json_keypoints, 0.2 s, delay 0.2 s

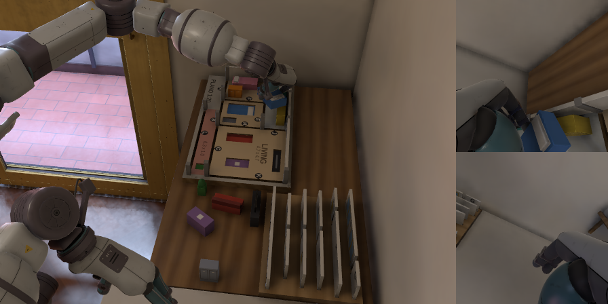R 651 -74 250, 0 -1 -100, 100 -5 0, 119, tips 21 -14 152, 30 130 154, 6 130 155. L 680 799 110, -35 32 -88, -71 -70 3, 33, tips 21 -22 153, 21 -94 154, 9 -56 79. Base. Camera 947 -425 1042, -23 68 -70, 95 33 0
{"right": {"points": [650.7, -73.4, 370.0, 581.8, -70.5, 249.6, 720.6, -77.8, 250.3], "thumb": [21.3, -13.5, 151.9], "index": [29.9, 129.6, 153.6], "middle": [5.7, 130.3, 154.5]}, "left": {"points": [722.5, 760.3, 215.4, 661.5, 780.3, 110.6, 699.0, 817.5, 109.2], "thumb": [21.4, -21.7, 153.1], "index": [21.4, -94.1, 154.4], "middle": [8.8, -55.7, 78.9]}, "base": [0.0, 0.0, 0.000]}

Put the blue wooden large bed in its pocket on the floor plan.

{"right": {"points": [650.7, -73.5, 369.8, 581.8, -70.6, 249.5, 720.7, -77.9, 250.1]}, "left": {"points": [699.4, 778.5, 211.2, 637.8, 784.5, 106.7, 654.9, 818.1, 105.4], "thumb": [22.4, -40.6, 150.1], "index": [23.5, -76.2, 151.4], "middle": [8.8, -55.8, 78.7]}, "base": [-0.1, 0.1, 0.000]}
